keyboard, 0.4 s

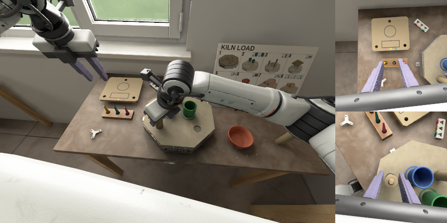R -40 416 276, -24 94 23, 71 1 71, 42. L -257 286 375, -2 95 31, 100 0 4, 42. Base. Camera 524, 0 80 60, 100 0 0

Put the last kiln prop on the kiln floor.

R> d4 r14 s4
